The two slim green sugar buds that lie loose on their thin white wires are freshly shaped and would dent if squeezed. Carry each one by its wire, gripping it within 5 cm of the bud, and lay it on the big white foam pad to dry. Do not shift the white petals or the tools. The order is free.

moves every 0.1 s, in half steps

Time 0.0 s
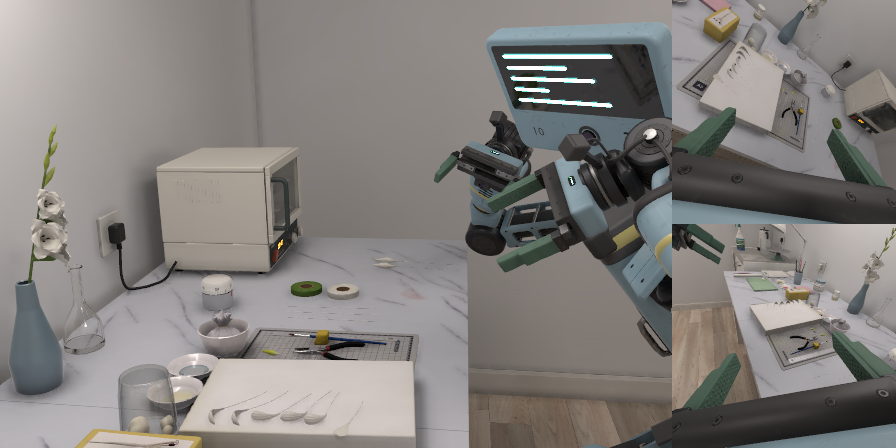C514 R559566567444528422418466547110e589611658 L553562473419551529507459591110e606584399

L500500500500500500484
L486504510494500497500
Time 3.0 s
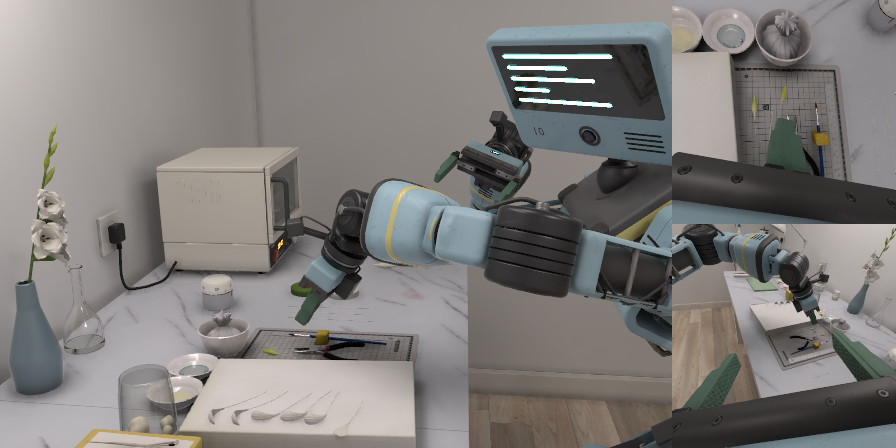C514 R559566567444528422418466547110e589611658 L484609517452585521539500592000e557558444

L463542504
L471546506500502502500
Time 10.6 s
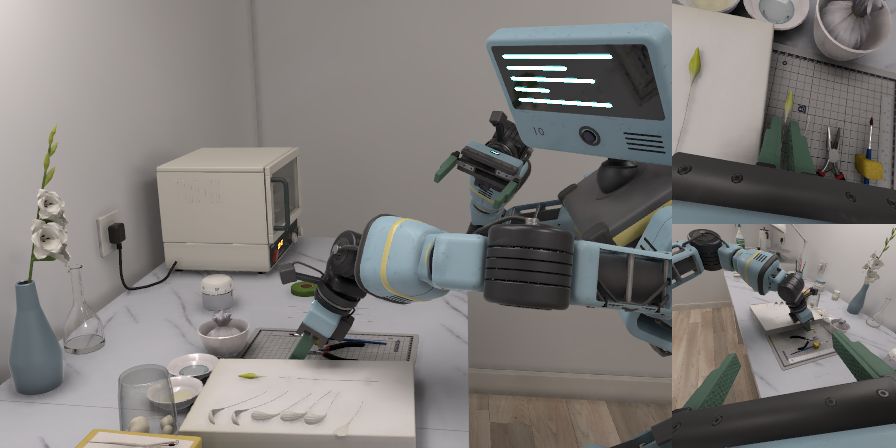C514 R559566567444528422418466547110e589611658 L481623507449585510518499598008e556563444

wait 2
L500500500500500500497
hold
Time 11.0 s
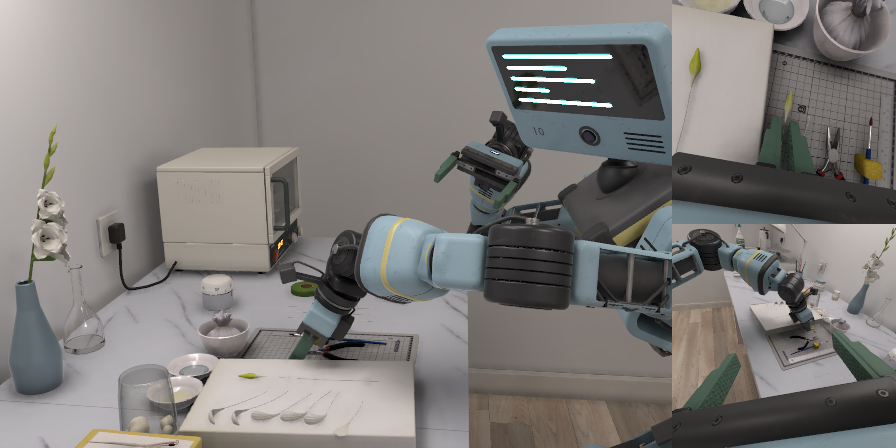C514 R559566567444528422418466547110e589611658 L481623507449585510518499598007e556563444

hold
hold
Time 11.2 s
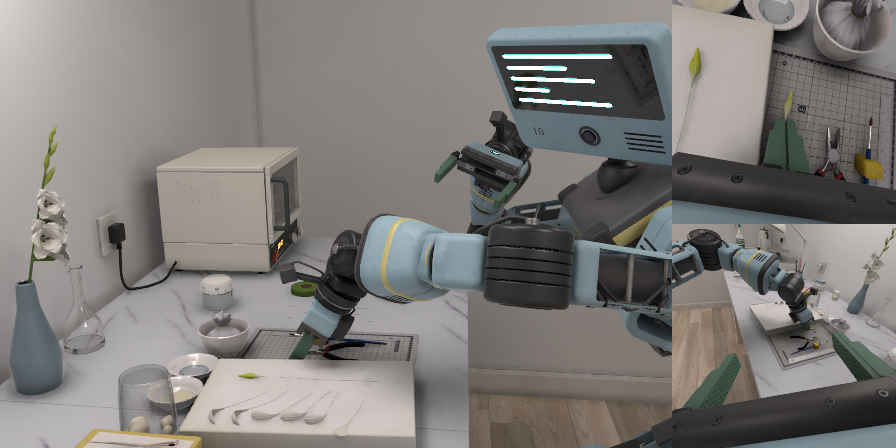C514 R559566567444528422418466547110e589611658 L481623507449585510518499598001e556563444

L500496500
L500490500
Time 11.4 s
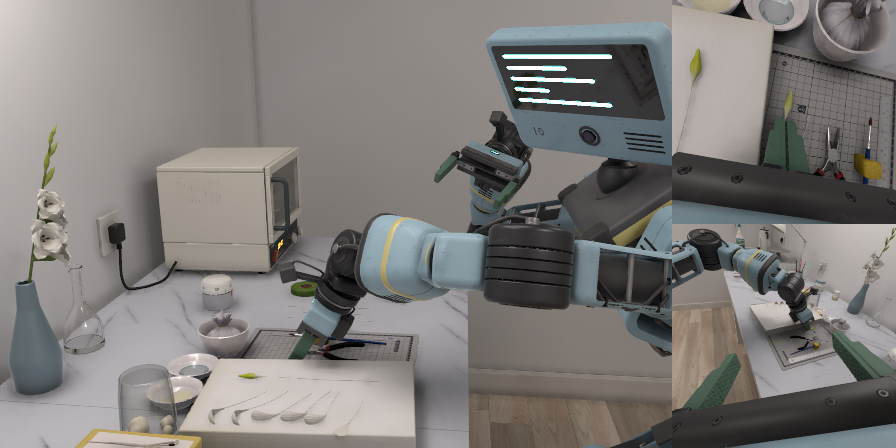C514 R559566567444528422418466547110e589611658 L481623507449585510518500598001e556563444

L500478500
L500466500
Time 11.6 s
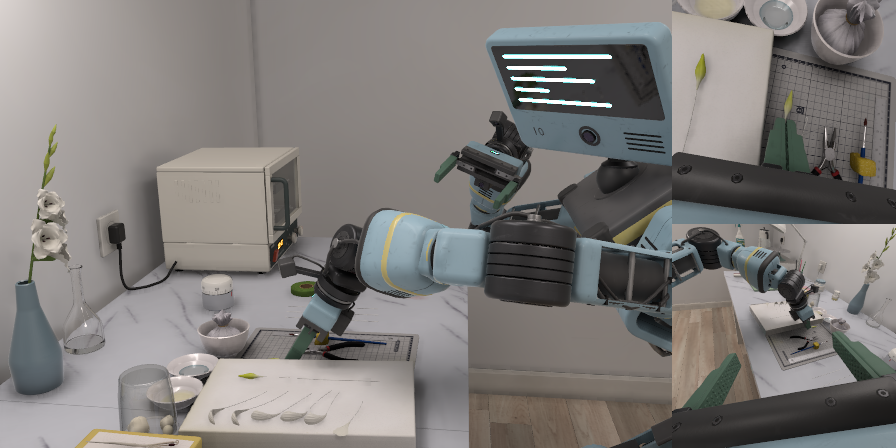C514 R559566567444528422418466547110e589611658 L481620507449585510518500598001e556562443

L500462502e504490499
L500464502e502494500
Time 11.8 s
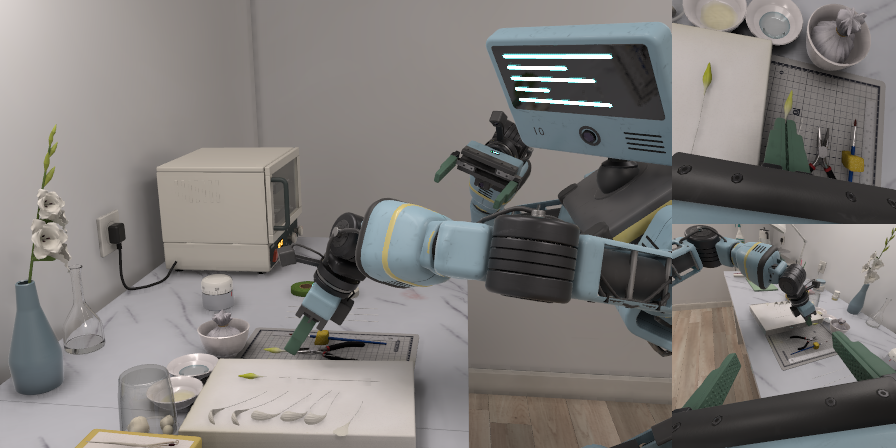C514 R559566567444528422418466547110e589611658 L481616508449585510518499598001e557560443

L500476500
L500488500
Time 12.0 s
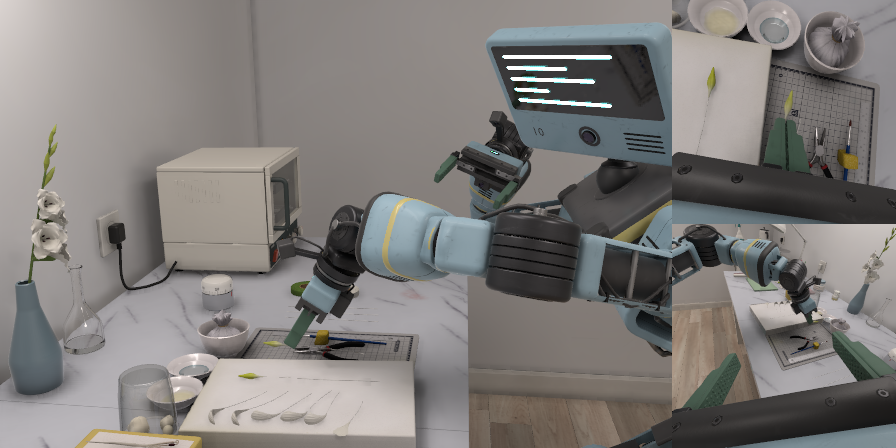C514 R559566567444528422418466547110e589611658 L481613508449585510518499598001e557560443

hold
hold
hold
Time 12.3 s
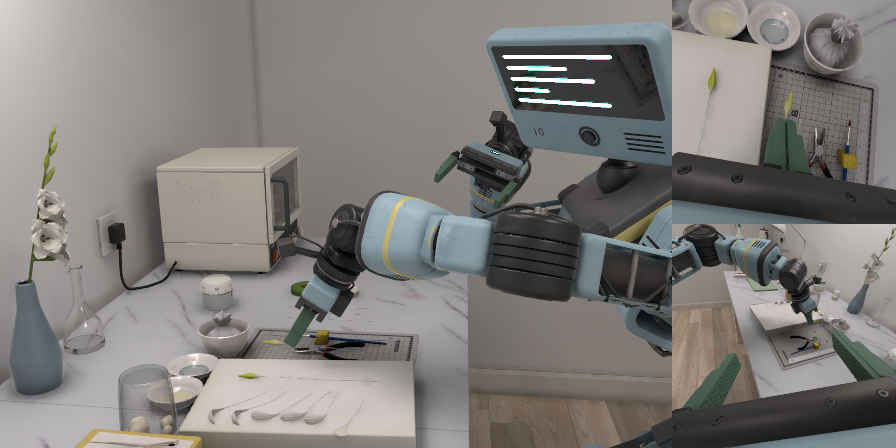C514 R559566567444528422418466547110e589611658 L481613508449585510518499598001e557560443

L496492485500498500500
L494482471500494500500
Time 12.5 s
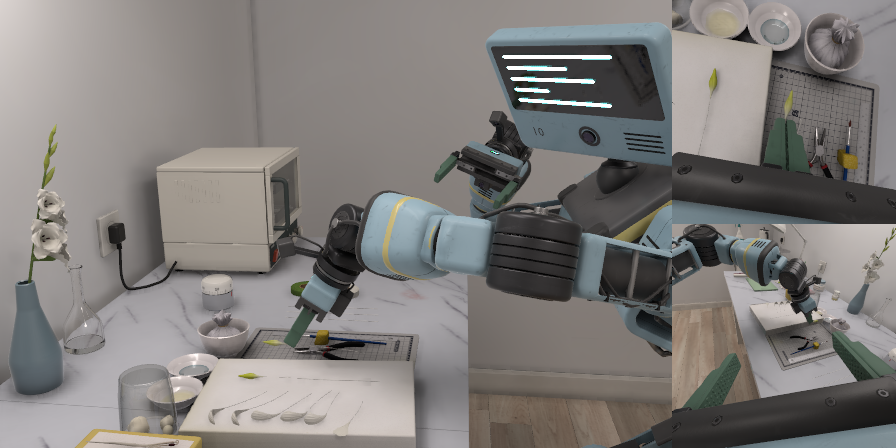C514 R559566567444528422418466547110e589611658 L480613506449585509517500598001e557559443

L494480459498490500500
L493488452498490500500
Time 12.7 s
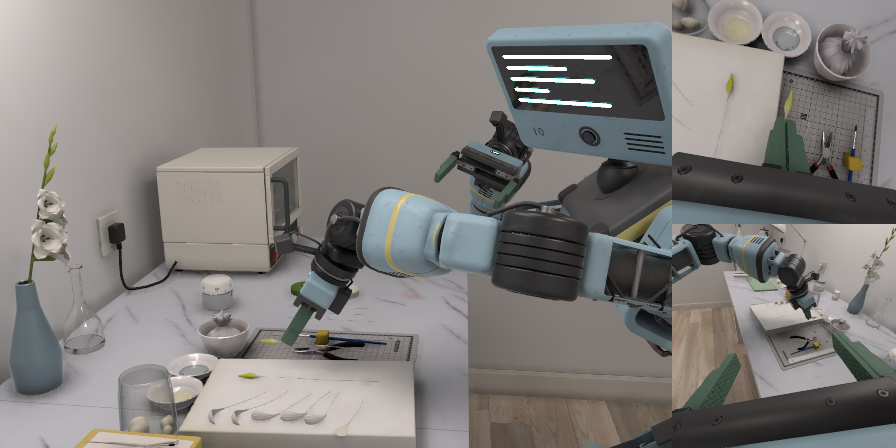C514 R559566567444528422418466547110e589611658 L480610502448585507514500599001e558559441

L493502454500490500500
L494518463500492500500
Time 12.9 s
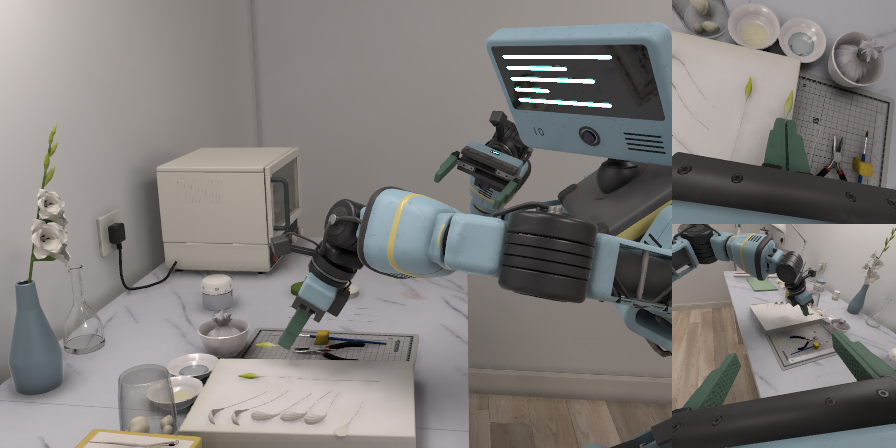C514 R559566567444528422418466547110e589611658 L479610497448585505510500599001e560559439

L496526475
L498526488500498500500
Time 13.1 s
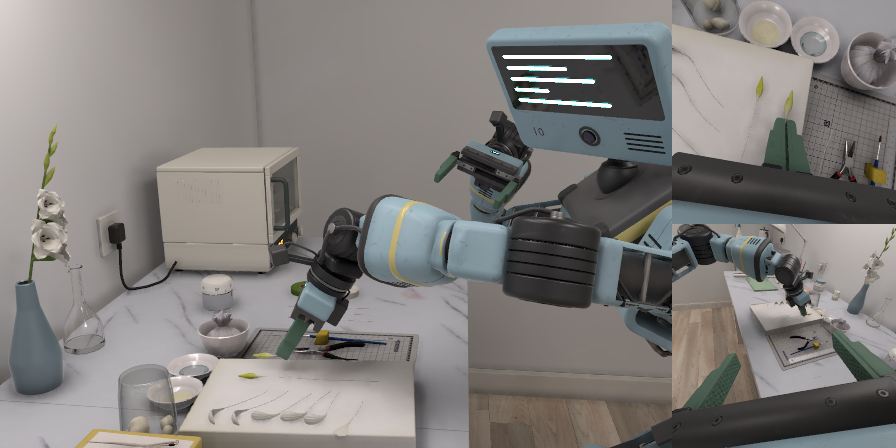C514 R559566567444528422418466547110e589611658 L479613494448585504509500600001e560560437

L499518496
L500512500500500500508
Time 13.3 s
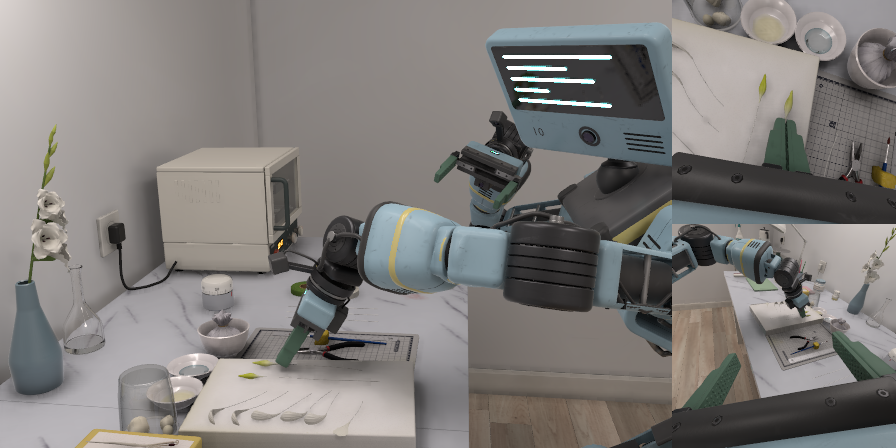C514 R559566567444528422418466547110e589611658 L479615493448585504508500600001e560561437

hold
hold
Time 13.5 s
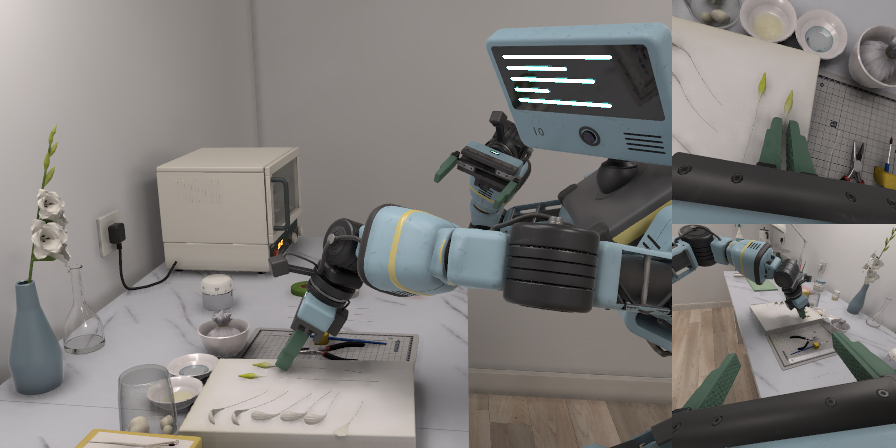C514 R559566567444528422418466547110e589611658 L479616494448585504508500600007e560561437

L500502500
hold
hold
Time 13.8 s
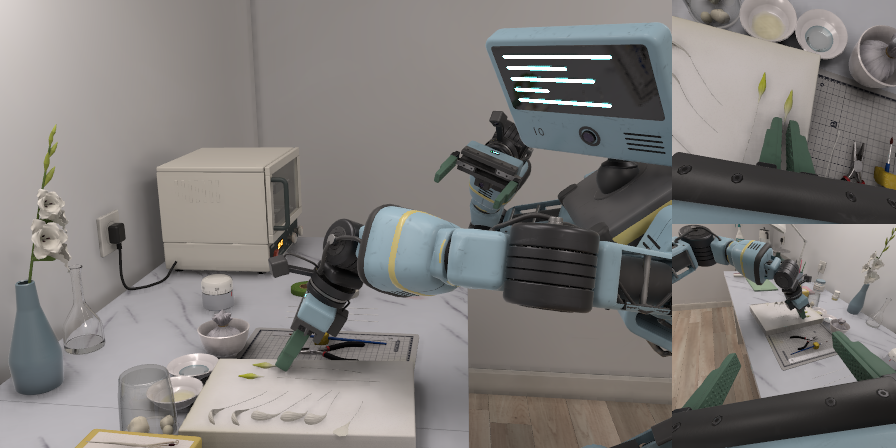C514 R559566567444528422418466547110e589611658 L479616494448585504508500600007e560561437

L502484498
L506464499
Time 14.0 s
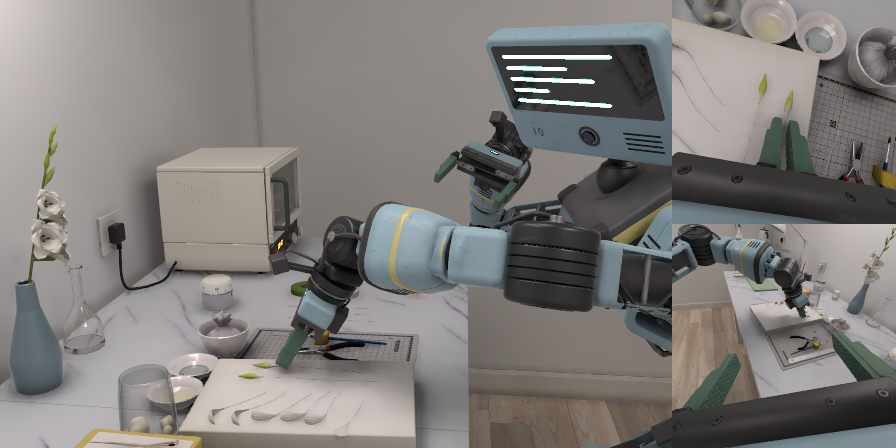C514 R559566567444528422418466547110e589611658 L479614493448585504508500600007e560561437

L514442500
L523430497500500500540e516478490
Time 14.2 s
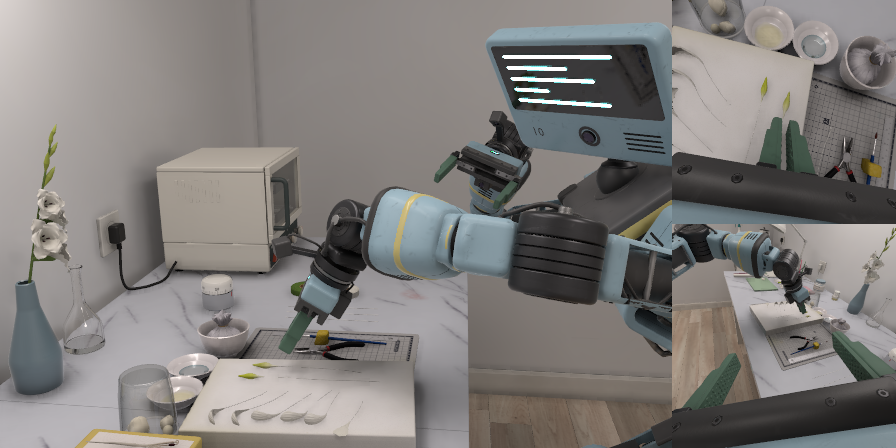C514 R559566567444528422418466547110e589611658 L481607493448585504508500600007e562558436

L533420497500500500540e523476483
L539422496500500500540e522472487
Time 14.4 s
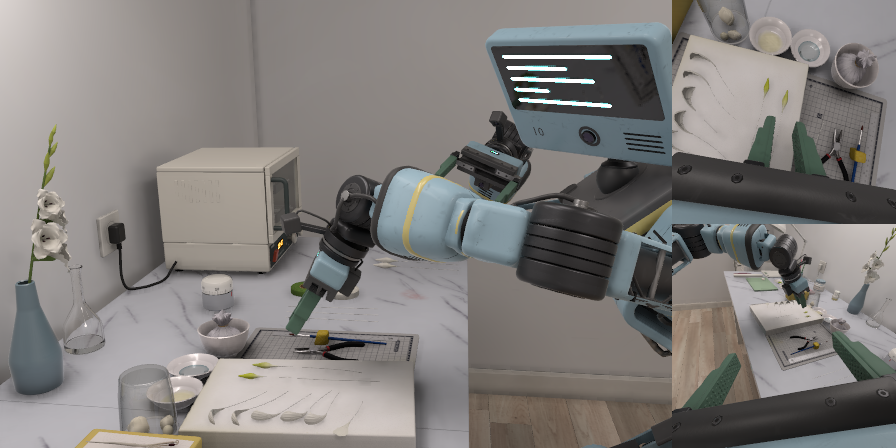C514 R559566567444528422418466547110e589611658 L485598493448585504508500600029e564555435

L537434498500500500528e520474491
L531450497e518482491
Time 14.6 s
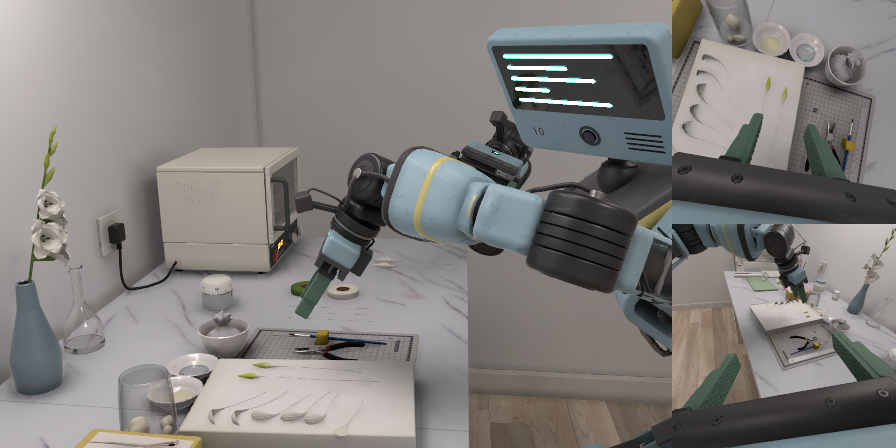C514 R559566567444528422418466547110e589611658 L489592493448585504508500600050e567553433

L518474499
hold
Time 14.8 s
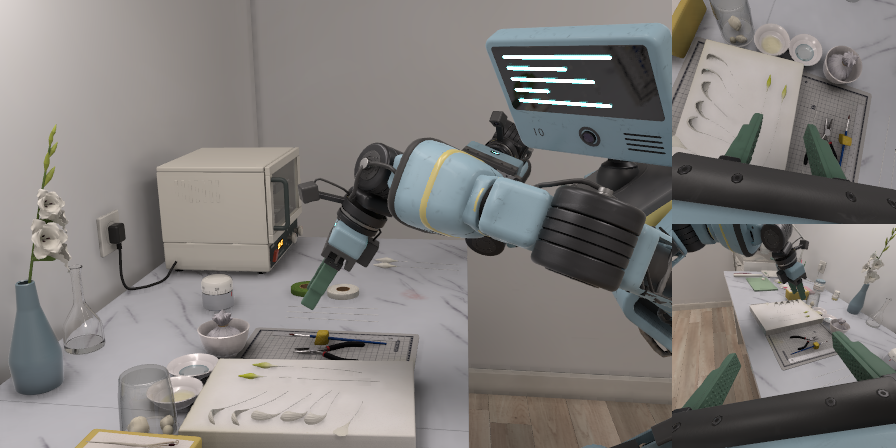C514 R559566567444528422418466547110e589611658 L491589493448585504508500600050e568551432

L500500500
hold
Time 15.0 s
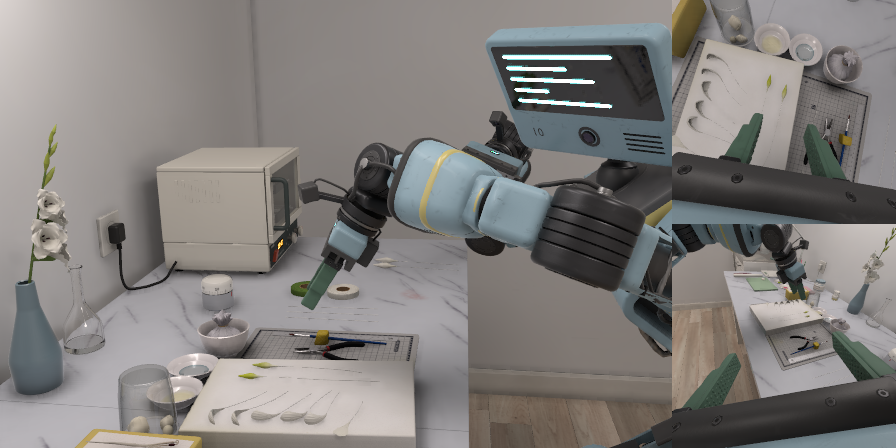C514 R559566567444528422418466547110e589611658 L490589493448585504508500600050e568551432

hold
hold
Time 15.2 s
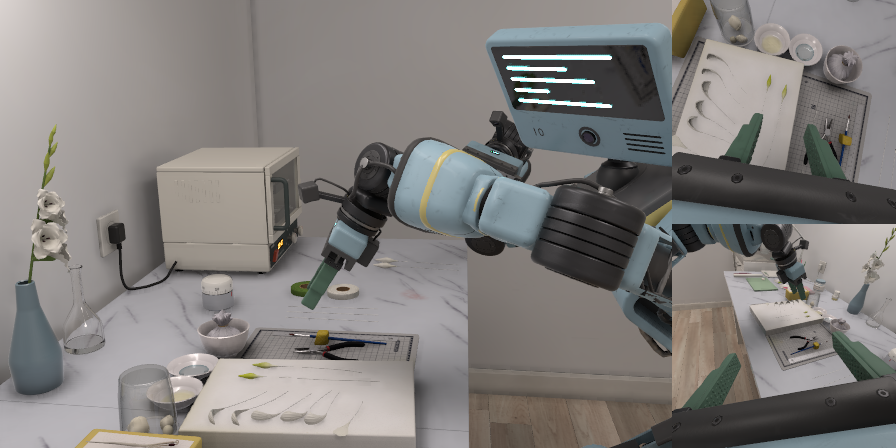C514 R559566567444528422418466547110e589611658 L491589493448585504508500600050e568551432

hold
hold
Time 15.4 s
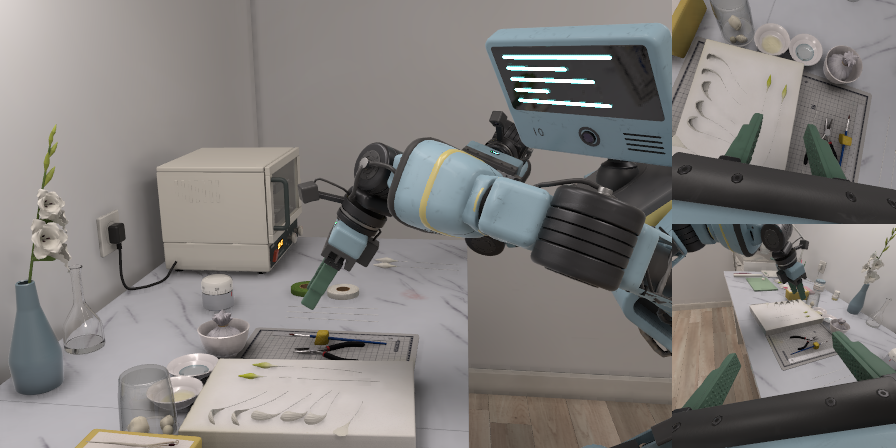C514 R559566567444528422418466547110e589611658 L490589493448585504508500600050e568551432

hold
hold
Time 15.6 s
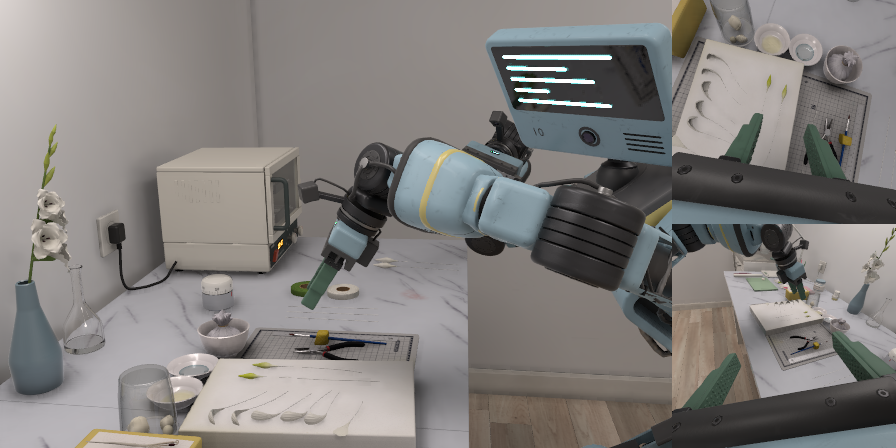C514 R559566567444528422418466547110e589611658 L490589493448585504508500600050e568551432

done
